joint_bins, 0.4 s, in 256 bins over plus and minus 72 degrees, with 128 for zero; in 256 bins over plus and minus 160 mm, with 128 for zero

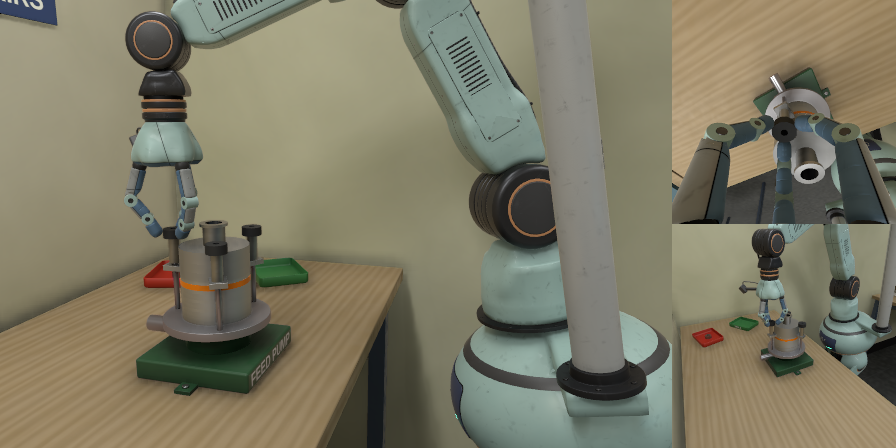R joints -19 12 93 -4 65 170, 444 151 199, -1 0 -100, -86 -51 1, 29, tips 0 -22 146, 20 12 146, -20 12 147. Torso joints 165. Base. Camera 25 799 356, 25 -95 -20, -97 -26 0

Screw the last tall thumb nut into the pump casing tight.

128 127 127 127 130 55 69 128 126 128 129 128 128 127 129 128 128 128 128 128
